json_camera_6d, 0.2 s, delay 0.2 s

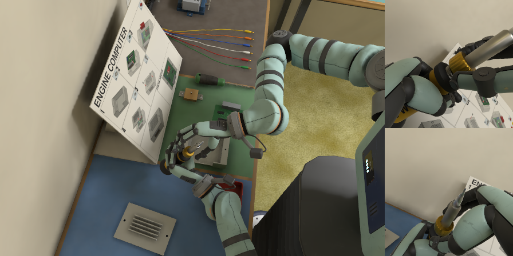R -7 57 825, -54 67 51, -84 -46 -29, 37, tips 13 15 104, 17 64 105, 4 64 105. L -40 35 878, -16 -94 30, 96 -7 28, 0, tips 12 -40 100, 17 -34 102, 3 -37 102. Base. Camera 1736, 6 -50 -86
{"right": {"position": [-0.007, 0.057, 0.825], "rotation": [-0.041, 0.588, -0.808, -0.841, -0.457, -0.290], "gripper": 0.037, "thumb": [0.013, 0.015, 0.104], "index": [0.017, 0.064, 0.105], "middle": [0.004, 0.064, 0.105]}, "left": {"position": [-0.040, 0.035, 0.878], "rotation": [0.241, -0.332, -0.912, 0.957, -0.072, 0.280], "gripper": 0.000, "thumb": [0.012, -0.040, 0.100], "index": [0.017, -0.034, 0.102], "middle": [0.003, -0.037, 0.102]}, "base": [0.000, 0.000, 0.000]}

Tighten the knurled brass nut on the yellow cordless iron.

{"right": {"position": [-0.007, 0.057, 0.826], "rotation": [0.449, 0.689, -0.569, -0.839, 0.106, -0.534], "gripper": 0.036, "thumb": [0.013, 0.014, 0.104], "index": [0.017, 0.064, 0.105], "middle": [0.004, 0.064, 0.105]}, "left": {"position": [-0.040, 0.034, 0.878], "rotation": [0.240, -0.335, -0.911, 0.958, -0.072, 0.279], "gripper": 0.000, "thumb": [0.026, -0.069, 0.080], "index": [0.014, -0.009, 0.082], "middle": [0.005, -0.028, 0.096]}, "base": [0.000, 0.000, 0.000]}
